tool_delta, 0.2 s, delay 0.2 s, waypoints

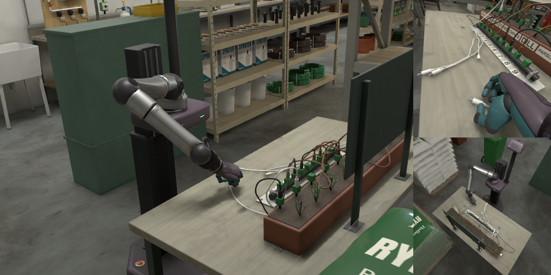R 45 824 1531, -4 90 42, 100 1 9, 6, tips 18 31 106, 18 62 108, 6 43 74, -10 40 66, -21 39 59. Base. Camera 845, -2 38 93, 100 6 0

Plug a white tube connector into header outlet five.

R496502524500500499500t500500500i500500500m500500500r500500500l500500501 B500499500
